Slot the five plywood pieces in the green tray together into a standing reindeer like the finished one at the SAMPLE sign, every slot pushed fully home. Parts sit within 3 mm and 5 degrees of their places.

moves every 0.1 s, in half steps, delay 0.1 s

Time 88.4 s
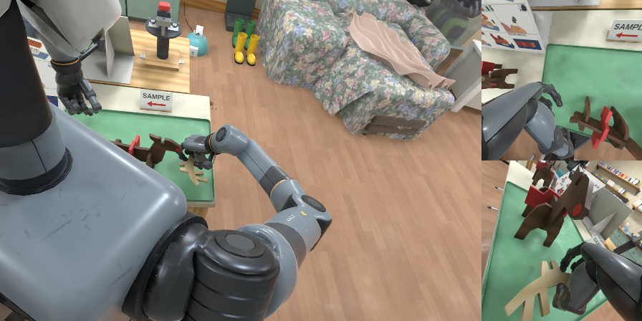C550 R506708403500600501418499558007t517527608i525563609m506537571r487535565e561629317 L434672403558566452557426465026t517483608i527424609m506457575r487460567e360579367

hold
R500496500504494501500
R501490502511488501500
R503484503517484501500
R503480503521480500500
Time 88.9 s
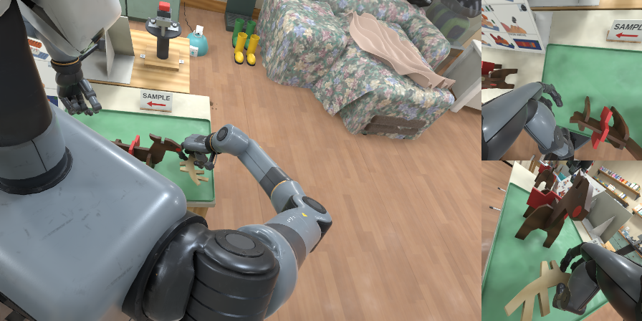C550 R506707404499600506415496553007t517527608i525563609m506537571r487535565e561631315 L434672403558566452557426465026t517483608i527424609m506457575r487460567e360579367

R505474505525476501500
R507466509527472501500
R505460509532468501500
R505454509534466501500
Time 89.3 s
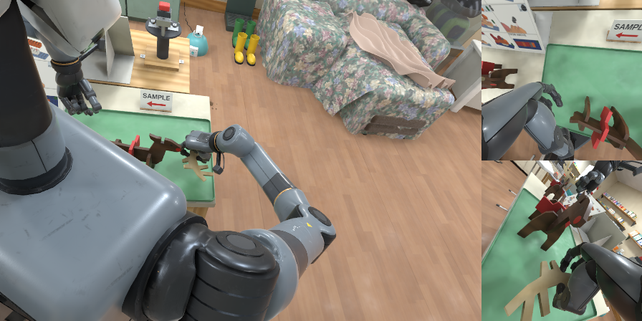C550 R507700406496597526407487534007t517527608i525563609m506537571r487535565e563633311 L434672403558566452557426465026t517483608i527424609m506457575r487460567e360579367

R504450507534466501500
R500448508534466501500
R500448506534466503500
R499448504534464503500
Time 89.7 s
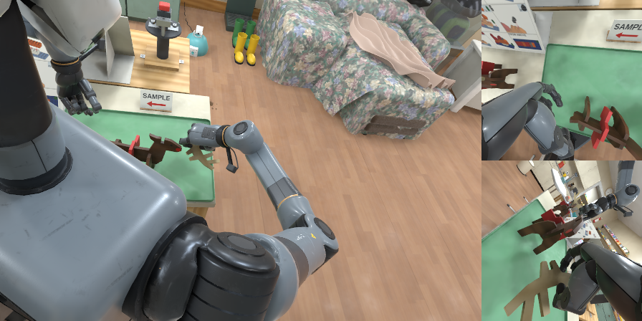C550 R507687409484585550402481501007t517527608i525563609m506537571r487535565e564635307 L434672403558566452557426465026t517483608i527424609m506457575r487460567e360579367

R496450501534464501500
R494450500535466500500
R493452496535466500500
R492452494534466501500
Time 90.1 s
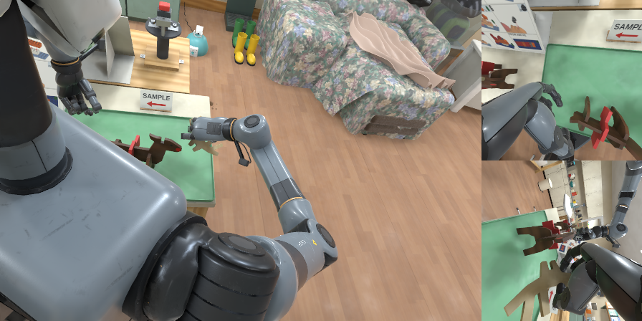C550 R506677409471572563405484474007t517527608i525563609m506537571r487535565e564636306 L434672403558566452557426465026t517483608i527424609m506457575r487460567e360579367

R489454491534466503500
R487458489534466503500
R484462488534464501500
R481464485534464501500
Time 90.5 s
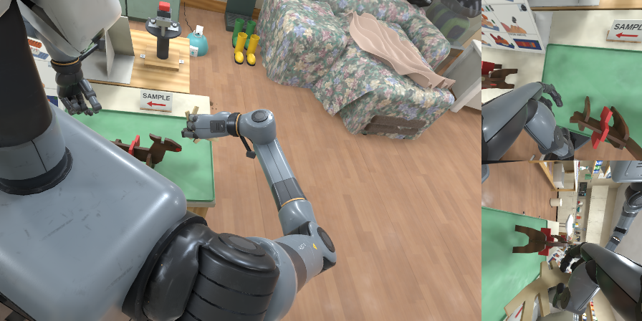C550 R503667407453554570415493448007t517527608i525563609m506537571r487535565e564636306 L434672403558566452557426465026t517483608i527424609m506457575r487460567e360579367

R481466483534466503500
R480470481536466502500
R479476479535466500500
R477480477534466501500
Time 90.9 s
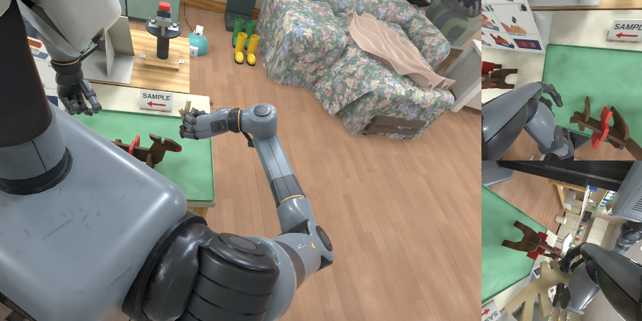C550 R498659403435535567431510428006t517527608i525563609m506537571r487535565e563636307 L434672403558566452557426465026t517483608i527424609m506457575r487460567e360579367

R474484476534466501500
R474488474534466501500
R474492474534464501500
R474496474534464501500
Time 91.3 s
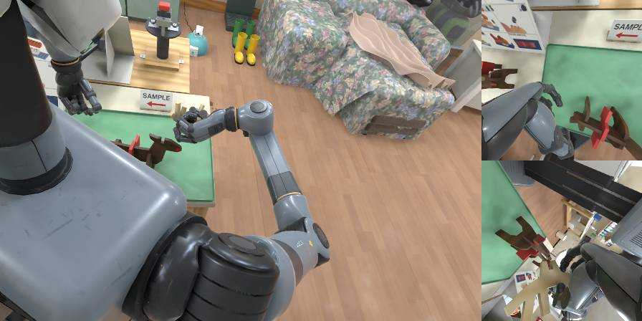C550 R492655397419519555451530418006t517527608i525563609m506537571r487535565e561637309 L434672403558566452557426465026t517483608i527424609m506457575r487460567e360579367

R474502474534466501500
R474508474534466501500
R477512477534466501500
R480514481532468501500
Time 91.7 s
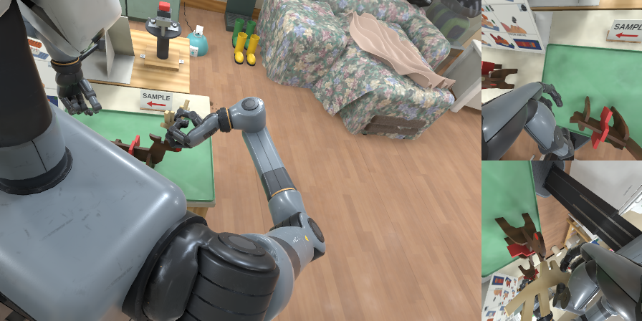C550 R486656391407507535473551418006t517527608i525563609m506537571r487535565e559637312 L434672403558566452557426465026t517483608i527424609m506457575r487460567e360579367

R481514485529470500500
R484514488525474499500
R490512493521480500500
R493512496517484501500
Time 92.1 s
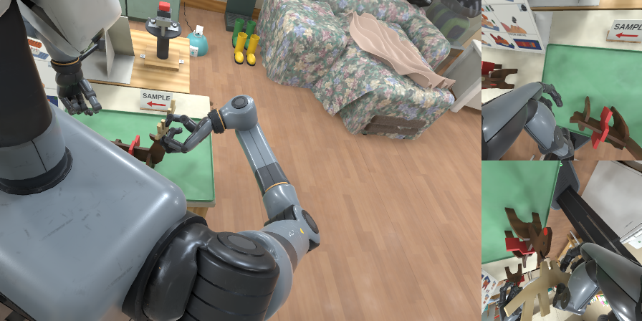C550 R482659387401501516489567427006t517527608i525563609m506537571r487535565e557636315 L434672403558566452557426465026t517483608i527424609m506457575r487460567e360579367

R495506497508490500500
hold
R500500500
hold
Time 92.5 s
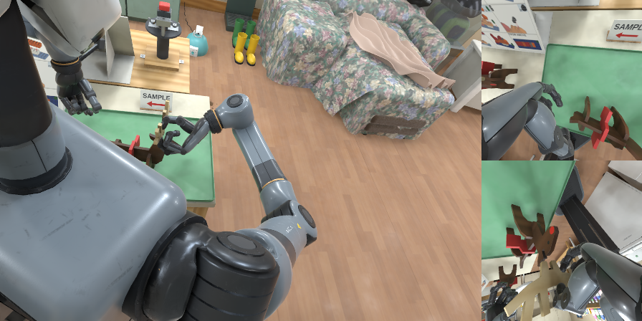C550 R481660387400501510494571430006t517527608i525563609m506537571r487535565e556636316 L434672403558566452557426465026t517483608i527424609m506457575r487460567e360579367

hold
R505502503
R507508504501502502500
R505514503
R502518499
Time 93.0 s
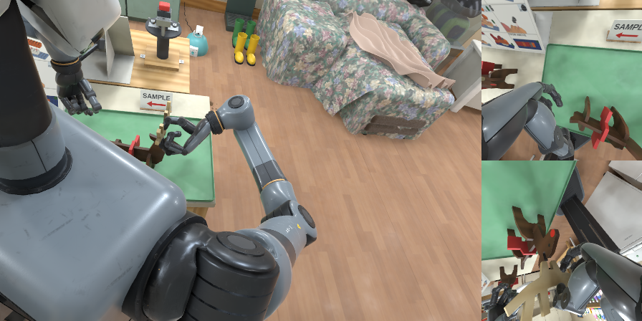C550 R482662388401500511492572431006t517527608i525563609m506537571r487535565e556636316 L434672403558566452557426465026t517483608i527424609m506457575r487460567e360579367

R500520500
R500522500
R499516498
R499512498
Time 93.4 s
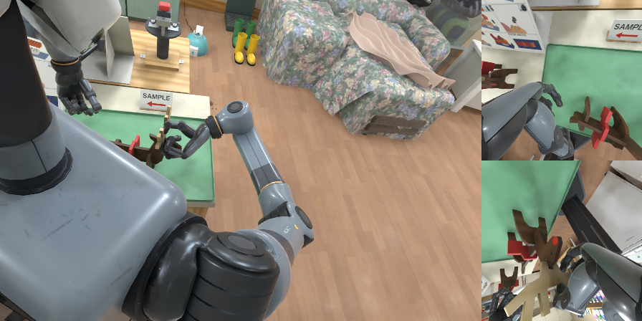C550 R482666387401500510492572431006t517527608i525563609m506537571r487535565e555637316 L434672403558566452557426465026t517483608i527424609m506457575r487460567e360579367

R500510500
R500508500
R500504500
hold
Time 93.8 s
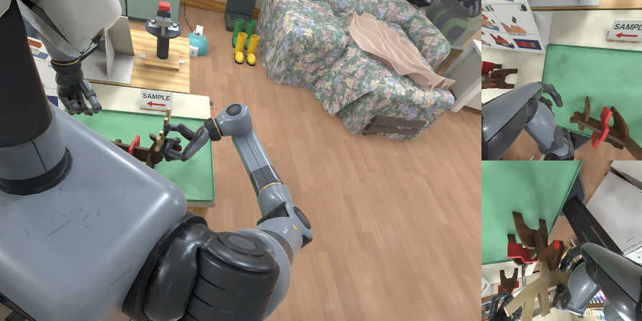C550 R482668388401500511492572431006t517527608i525563609m506537571r487535565e554637316 L434672403558566452557426465026t517483608i527424609m506457575r487460567e360579367

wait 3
R502504499
R502510499
R500514500
R500512500
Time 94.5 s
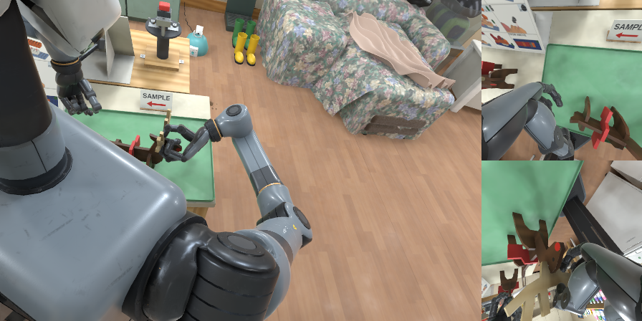C550 R482669387401500510492572431006t517527608i525563609m506537571r487535565e554638316 L434672403558566452557426465026t517483608i527424609m506457575r487460567e360579367

R500510500
R500506500
hold
hold
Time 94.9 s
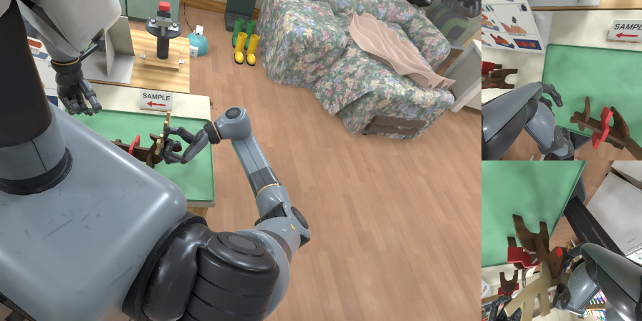C550 R482671388401500511492572431006t517527608i525563609m506537571r487535565e553638316 L434672403558566452557426465026t517483608i527424609m506457575r487460567e360579367

hold
Rt501508497i499491496m500499501r500499501
Rt500500499i500499500m500500499r500500499
Rt500499500i500501500m500500499r500500499
Rt500498500i500502500
Rt500497501i500503500
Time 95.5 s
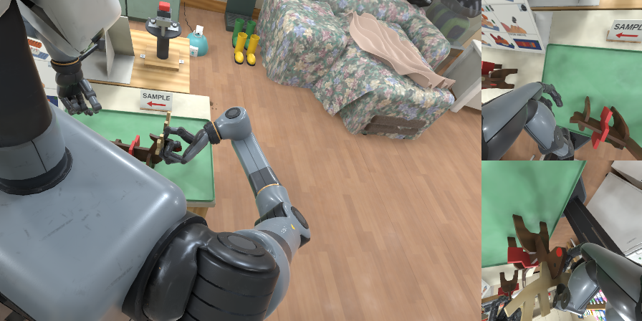C550 R482671388401500511492572431008t516526608i525564610m506537571r487535564e553638316 L434672403558566452557426465026t517483608i527424609m506457575r487460567e360579367

Rt500497500i500503500m500500501r500500501
Rt501492500i501509500m500503502r500502501
Rt501492500i501510499m500504502r500503502
Rt501495499m500504502r500504501
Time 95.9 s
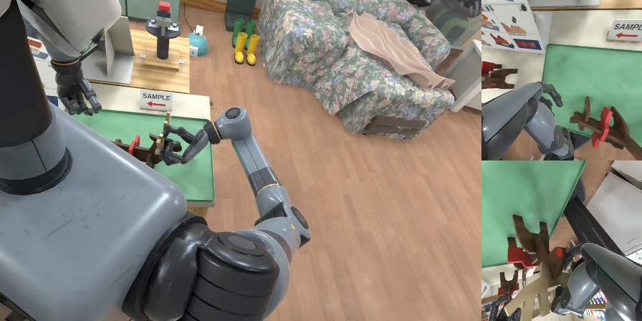C550 R482671388401500511492572431022t517518608i526573609m506540572r487537566e553638316 L434672403558566452557426465026t517483608i527424609m506457575r487460567e360579367

Rm500504502r500503501
hold
hold
hold
Rm500500501
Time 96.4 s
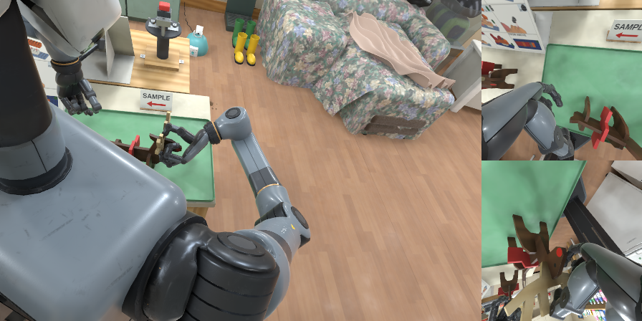C550 R482671388401500511492572431026t517517607i527576609m506543575r487540567e553638316 L434672403558566452557426465026t517483608i527424609m506457575r487460567e360579367

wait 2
R516500498
R532496495
R543482490
R549470484
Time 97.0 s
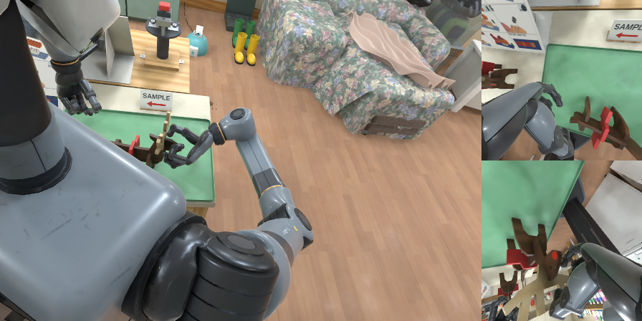C550 R488669387401500511492572431026t517517607i527576609m506543575r487540567e556637314 L434672403558566452557426465026t517483608i527424609m506457575r487460567e360579367

R552468464
R549472447
R540478437
R531486433e532508437
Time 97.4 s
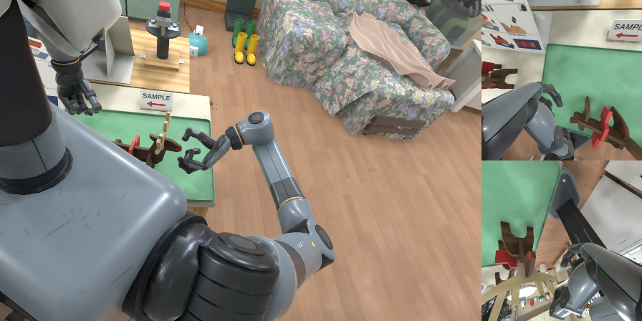C550 R498663376401500511492572431026t517517607i527576609m506543575r487540567e566636303 L434672403558566452557425466026t517483608i527424609m506457575r487460567e360579367

R525488443
R521490457
R512494476
R504498493
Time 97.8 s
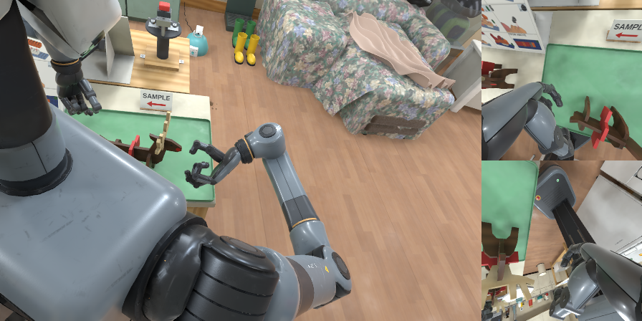C550 R502661366401500511492572431026t517517607i527576609m506543575r487540567e570637293 L434672403558566452557426465026t517483608i527424609m506457575r487460567e360579367

hold
hold
hold
hold
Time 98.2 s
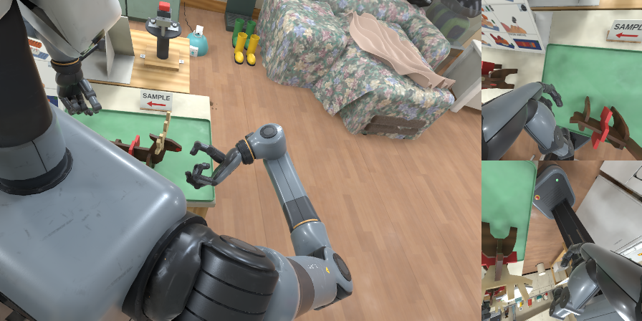C550 R502661367401500511493572431026t517517607i527576609m506543575r487540567e570637293 L434672403558566452557426465026t517483608i527424609m506457575r487460567e360579367

L489484497
L476468494500502500500
L462454492498502501500
L456446492
